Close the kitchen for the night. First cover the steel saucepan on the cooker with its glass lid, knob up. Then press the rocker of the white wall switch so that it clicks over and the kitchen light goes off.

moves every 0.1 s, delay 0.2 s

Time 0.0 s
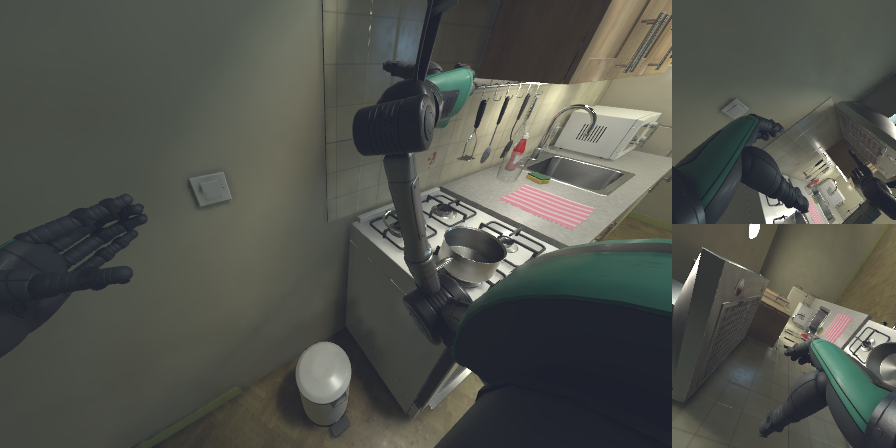C537 R536506360491483598599507511096t515488623i521606624m504606625r487607622l472604602e546592310 L443540298586488549551513415096t515512623i521394624m504394625r487393622l472396602e428607192

hold
R500502500e495504498 L500502500e495500497
R500507500e485513494 L500508500e487502493
R499516500e478523491 L500516500e482507490
R499523500e477530490 L499522500e482512489
R499527501e480533488 L499527500e484515489
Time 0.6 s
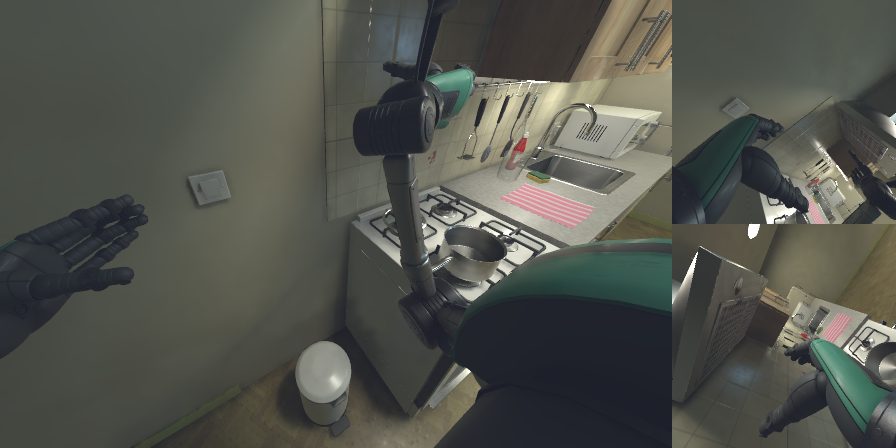C537 R536506360490483598599507511096t515488623i521606624m504606625r487607622l472604602e544592309 L443540298586488550551513415096t515512623i521394624m504394625r487393622l472396602e426606190

R500526501e482531490 L500527501e487516491
R500523501e478528492 L501523501e489516495
R499522501e472527489 L500521500e490517496
R498523502499500500500e476526491 L500521500e490517497
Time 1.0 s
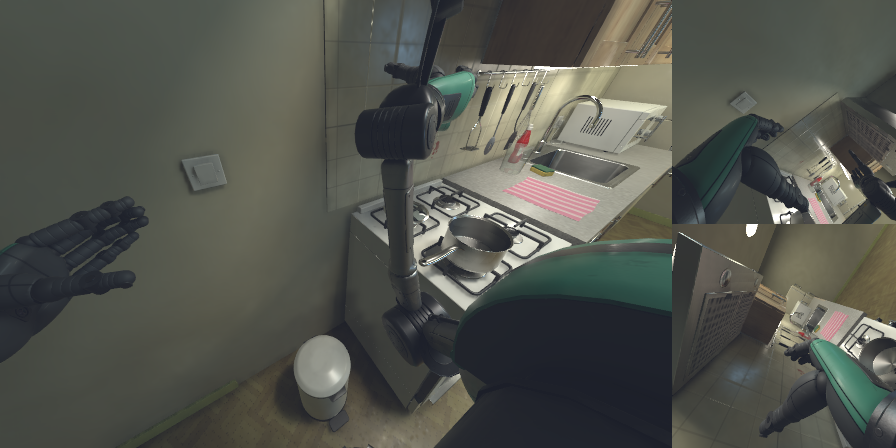C537 R537508359490483598599506511096t515488623i521606624m504606625r487607622l472604602e537596302 L443542297586488550551513415096t515512623i521394624m504394625r487393622l472396602e421601184

R497525503499500499500e488525495 L499521500e486513495
R497526505499500499500e496525499 L500521501e481509493
R498527506499500499500e499525501 L499523502499500499500e484511495
R498527506498500499500e498524503 L499525503498500499500e491517499
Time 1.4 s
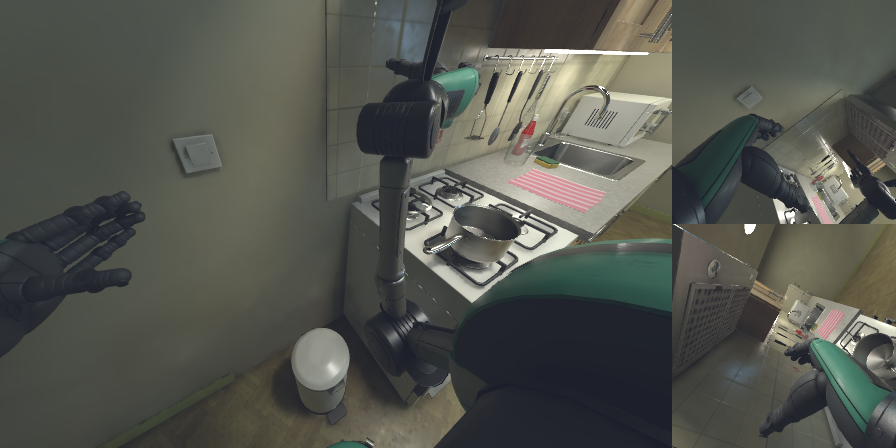C538 R537508359490484598599506511096t515488623i521606624m504606625r487607622l472604602e530597297 L444541295586488550551513415096t515512623i521394624m504394625r487393622l472396602e417598180

R497522505e496521507 L498522503e496522503
R498514503e496514507 L499514502e497517504
hold
hold
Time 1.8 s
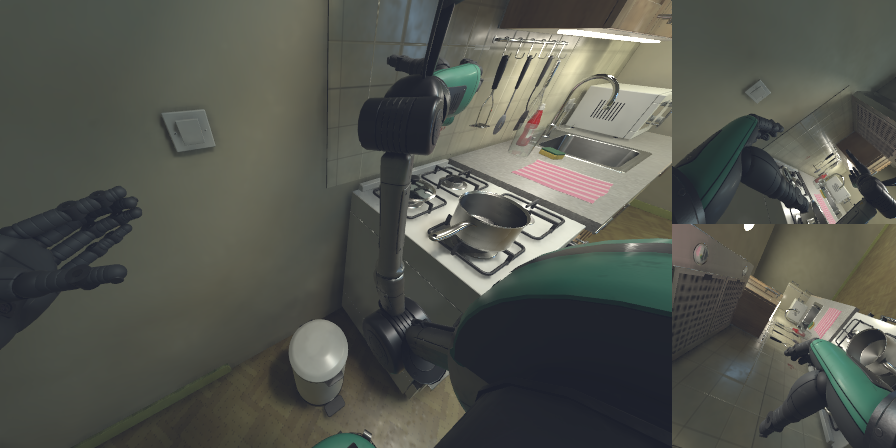C540 R538508358490486599599505511096t515488623i521606624m504606625r487607622l472604602e530597296 L445541294586488550551511415096t515512623i521394624m504394625r487393622l472396602e414594177

hold
hold
hold
R503506511497499498500t500505501i500495501m500495500r500495500l500497502e516500506 L499501501
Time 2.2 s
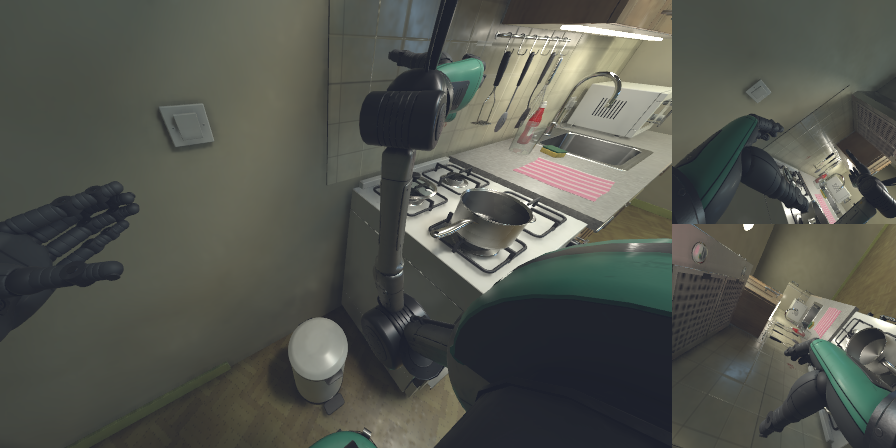C540 R538508358490486599599505511096t515488623i521606624m504606625r487607622l472604602e529597297 L446540294586488550551511415096t515512623i521394624m504394625r487393622l472396602e414595177

R507512522493498495500t500510501i500490501m500489500r500489500l500492504e531500511
R514519532489496493500t500511501i500488501m500488500r500488500l500491504e532501507
R519524536487495492500t500511500i500490500m500488500r500489500l501492504e524503501
R521528537486495491500t500511501i500495501m500498500r500495500e520504498
